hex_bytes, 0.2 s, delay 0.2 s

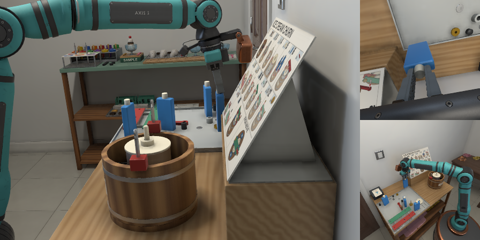R 102 295 1164, 17 99 -1, 5 0 100, 19. Camera 1284, -2 32 95, 100 7 0

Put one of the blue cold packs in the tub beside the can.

8986945D6800800800FFF
